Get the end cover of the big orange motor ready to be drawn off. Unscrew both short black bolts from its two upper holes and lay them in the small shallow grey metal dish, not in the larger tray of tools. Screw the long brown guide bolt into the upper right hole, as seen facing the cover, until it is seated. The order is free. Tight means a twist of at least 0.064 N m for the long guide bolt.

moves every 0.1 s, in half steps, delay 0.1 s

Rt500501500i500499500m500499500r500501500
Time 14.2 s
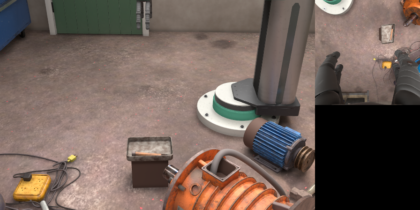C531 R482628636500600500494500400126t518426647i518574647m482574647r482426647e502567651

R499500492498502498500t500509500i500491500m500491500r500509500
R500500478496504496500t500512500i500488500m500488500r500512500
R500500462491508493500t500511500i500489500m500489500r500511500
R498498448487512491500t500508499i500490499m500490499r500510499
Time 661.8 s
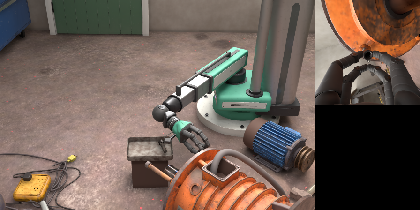C531 R539724541567519428498597524017t519485645i518518647m482505643r482495643e513713605

R494520501436476580500i500463479
R492518497436476578500
R489516495436476578500
R487514491436474576500
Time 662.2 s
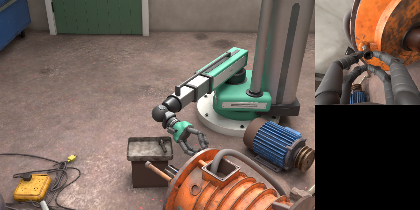C531 R538727541566524429443578473016t519486645i518518647m482505643r482495643e513713605

R487512489434472576500
R487508489434472576500
R487504487432474572500
R489502487437474567500t499518493i501472487m500480489r500520489
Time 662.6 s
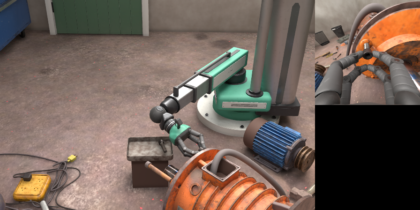C531 R536729540566527430425514435016t519485646i518517646m482505643r482495643e510713603

R493502493460484543500t500507498i500491497m500493497r500507497
R498502496486494516500t500500499i500502501m500501500r500499500
Rt500499499i500503501m500502500r500498500
Rt499498499i500504501m500503500r500497500
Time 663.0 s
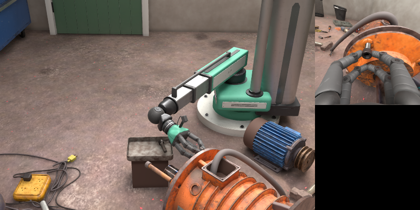C531 R534729538566527430436470429018t520482647i518517646m482506644r482494644e509713601

Rt499498499i500505500m500503500r500496500
Rt499495500i500505500m500511501r500489501
Rt499494500i500502500m500512502r500489502
Rt499497501m500511502r500490502
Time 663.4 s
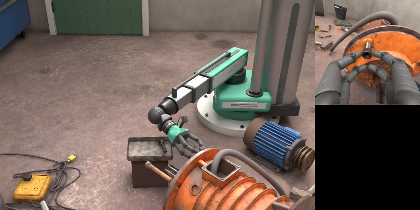C531 R534730538566527430437470429027t519479646i518522647m482510644r482489644e509713601

Rt500501501r500494502
R502500502505502493500m500504501
R505500506529512469500t500502500
R509502511554522444500r500499500
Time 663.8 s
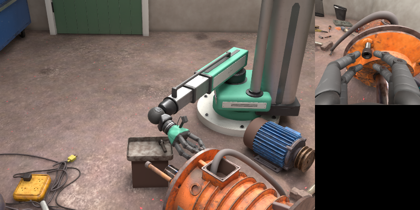C531 R534730538566527430436472429029t519477647i518522647m482521646r482479646e509713601

R511500511565528430500r500499500
R513498511566528426500
R513496509566528426500
R511492507566526426500
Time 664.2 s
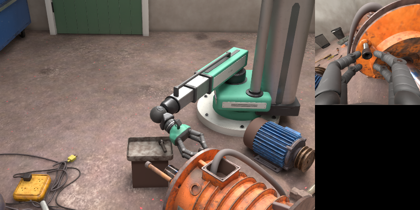C531 R537729540566527430426538445028t518478647i518522647m482522647r482478647e511713603

R511488505566526424500
R508488503564526424500
R506488501564524422500
R504486500564522420500
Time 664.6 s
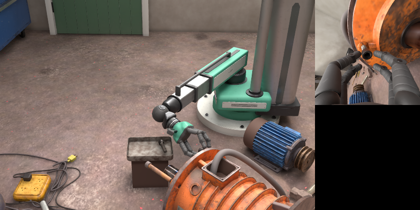C531 R539727541566523429458590490028t518478647i518522647m482522647r482478647e513713605

R502486498564520422500
R500486496564518422500
R495486494566518422500
R493488493566518422500
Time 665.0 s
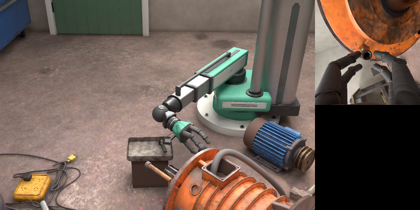C531 R539724541567518428517591539028t518478647i518522647m482522647r482478647e513713605

R493490491566516422500
R491492491562514429500t500504500i500495500m500496500r500504500
R493496495539508455500t500505500m500495500r500505500
Rt500505500i500495500r500505500
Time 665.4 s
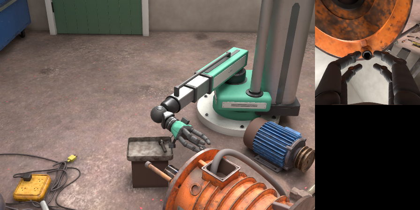C531 R538721539568514428563539567027t518479647i518521647m482522647r482479647e511713603

R500500500502500498500t500505500i500494500m500495500r500505500
Rt500500499i500499500m500495500r500505500
Rt500500499m500495500r500505500
Ri500500499m500495500r500505500
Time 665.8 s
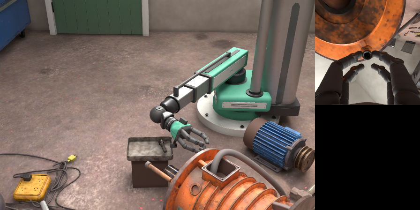C531 R537721539568514428566530568021t518482647i518518648m482516647r482485647e511713603

Rt500506499i500491497m500494498r500506498
Rt500515494i500477490m500482491r500518491
Rt500524489i500466482m500472483r500528483
R500500500494500505500t500525488i500464480m500474483r500526483
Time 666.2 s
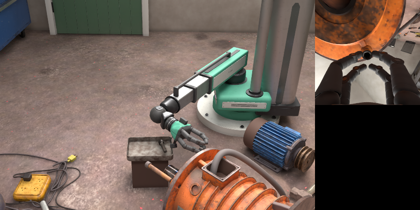C531 R537721539568514428566530568019t518482646i518517647m482507644r482493644e511713603

R504504504471494531500t500525488
R507508509445488563500i500464480m500476485r500524485
R509510509434484576500
R507512509434484578500
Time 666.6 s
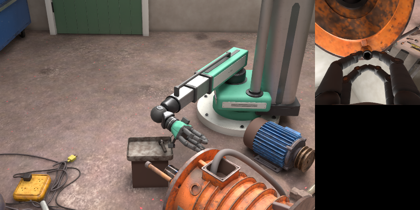C531 R538722540568515428553559561017t519484646i518516646m482505643r482495643e512713604

R505514508434482578500
R503516506436480580500
R500518504436478580500
R498518502436478580500
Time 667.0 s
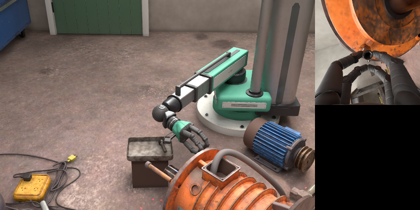C531 R539724541567519428498597524017t519484645i518517647m482505643r482495643e513713605

R494518499436478580500
R492518497436476578500t499522489i501462478
R489516495436474578500
R489514493436474576500
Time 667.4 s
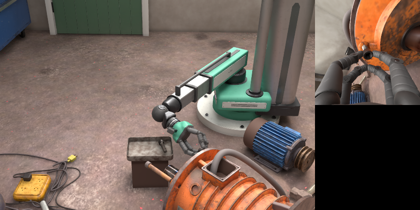C531 R538728541566524429443578474017t519485645i518517647m482505643r482495643e512713605

R487510491434474576500
R487508489434472574500
R487504487432472574500
R489502489435474568500t499518493i501471486m500482490r500519490
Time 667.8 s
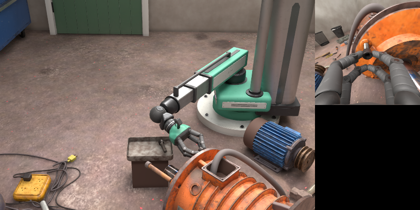C531 R535729540566527430425515435016t519484645i518516646m482505643r482495643e510713603

R493502493460484541500t500507498i500490497m500493497r500507497
R498502498486494516500t500500499i500502501m500501500r500499500
Rt500499499i500503501m500502500r500498500
Rt499498499i500504501m500503500r500497500
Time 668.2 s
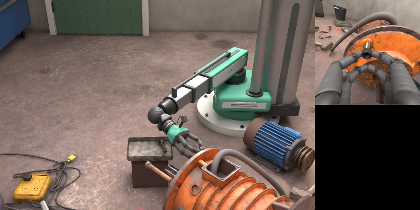C531 R534729538566527430436470429018t520482647i518516646m482506643r482494643e508713601

Rt500497500i500504500m500503500r500496500
Rt499495500i500504500m500510502r500490502
Rm500511502r500489502
Rt499499501m500511503r500490503
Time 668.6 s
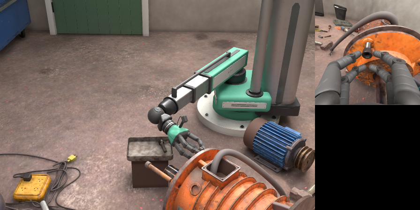C531 R534730538566527430436470429028t519478646i518522647m482513644r482487644e509713601

Rr500493502
Rm500504501
Rt500501500
Ri500499500
Rr500499500
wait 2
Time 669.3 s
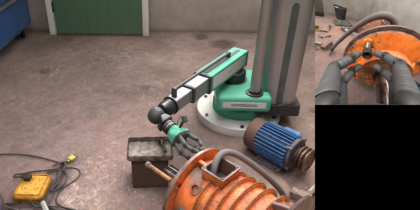C531 R534730538566527430436470429028t518478647i518522647m482522646r482478647e509713601

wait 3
R504500504529512469500
R511502509560524439500
R513500511566528428500
R513496511566528428500
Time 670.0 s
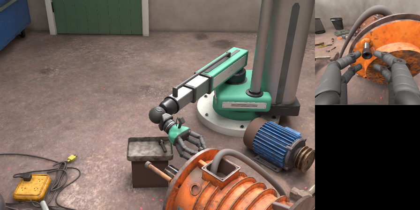C531 R535730539566528430425510434028t518478647i518522647m482522646r482478647e510713602

R511494509566526426500
R511492507566526424500
R511490505566526424500
R509490505564526424500
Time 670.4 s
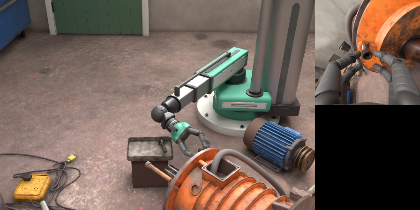C531 R538728541566525429441576471028t518478647i518522647m482522646r482478647e512713604

R506488501564524422500
R504486500564522422500
R502486498564520422500
R500486496564520422500
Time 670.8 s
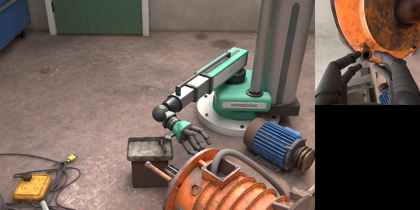C531 R539725541567520428494597522028t518478647i518522647m482522646r482478647e513713605

R495486492564518422500
R493488493566516422500
R493490491568516422500
R491492491562514429500t500504500i500495500m500497501r500504500
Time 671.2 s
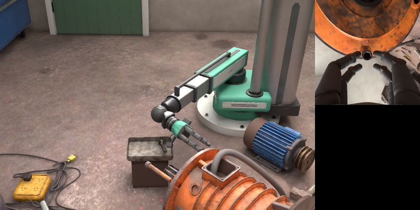C531 R538722540568515428550562560028t518478647i518522647m482522646r482478647e512713604

R493496495539508455500t500505500i500494500m500496501r500505500
Rt500505500i500494500m500495500r500505500
Rt500505500i500499500m500494500r500505500
Rt500500499m500494500r500505500
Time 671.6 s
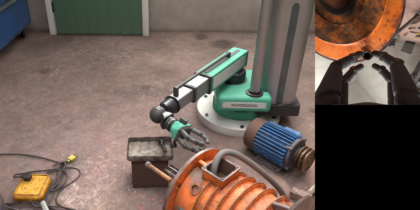C531 R537721539568514428566531568021t518481647i518518648m482518647r482482647e510713603

Rm500494500r500505500
Ri500499499m500495500r500505500
Rt500507498i500490496m500493496r500507497
Rt500517494i500477490m500481490r500519490
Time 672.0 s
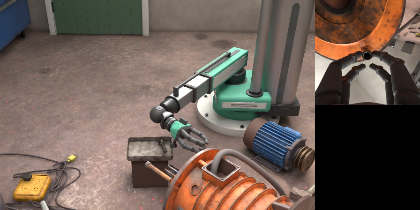C531 R537721539568514428566531568022t518481646i518519647m482511647r482488647e510713603

Rt500525489i500466482m500471482r500528482
R500500500496500504500t500525488i500464481m500474484r500526484
R504504504471494531500r500524485
R509506509444488561500
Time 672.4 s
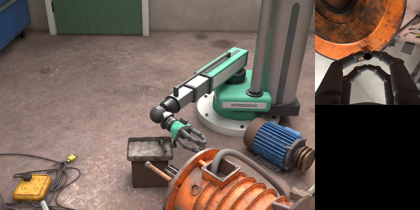C531 R537721539568514428564536567017t519484646i518517646m482504643r482494643e511713603

R509508511434484574500
R509508511432482578500i500467481
R509510511434482578500
R507512511434480578500
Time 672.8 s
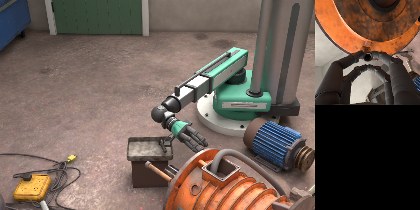C531 R538724540567518428521589541014t520485645i518515646m482504643r482494643e512713604

R505514509434478580500
R503516508436476580500
R501518506436474580500
R498518504436474580500
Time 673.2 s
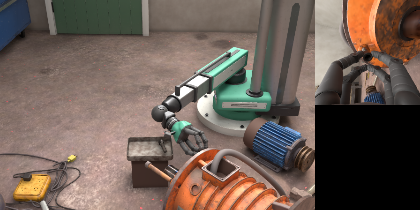C531 R538726541566522428461592492014t520485645i518515646m482504643r482494643e512713605

R496518502438474577500
R494518499438472577500i501467481
R494516497436472578500
R491514493434472576500
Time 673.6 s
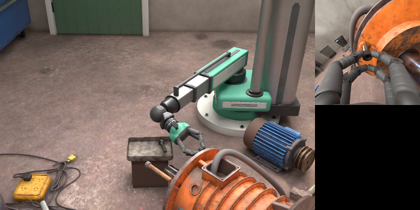C531 R536728540566525429427542446013t521485645i518515646m482504643r482494643e511713604

R489512491434472576500
R489510491437474569500t499518493i500475488m500482490r500519490
R493510493463482544500t499507497i500491497m500493497r500507497
Rt499500499i500502501m500501500r500499500
